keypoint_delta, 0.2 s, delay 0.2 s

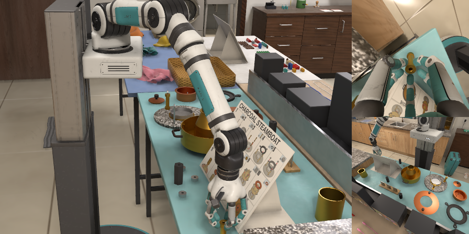R 152 762 1040, 0 100 0, -21 0 98, 32, tips 0 -23 147, 23 -7 147, 15 21 146, -14 19 147, -23 -8 147. Base. Camera 847, 1 39 92, 100 -2 0

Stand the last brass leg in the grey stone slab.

R499504501498500513504500485t500507500i491502500m495493501r504495500l509503500 B500500500
